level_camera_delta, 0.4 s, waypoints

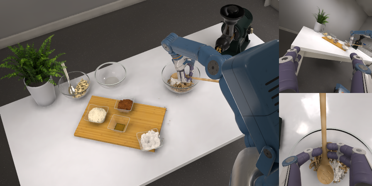R 188 1236 1171, 41 90 -15, -52 9 -85, 10, tips 0 -16 129, 12 11 131, -12 11 130. L -278 1192 298, -11 9 99, 92 -37 14, 126, tips 0 75 145, 12 -74 147, -12 -74 147. Camera 2060, -4 75 66, 100 5 0

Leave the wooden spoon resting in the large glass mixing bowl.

R500501500500500500516t500494500i500510500m500510501 L500500500500500500500
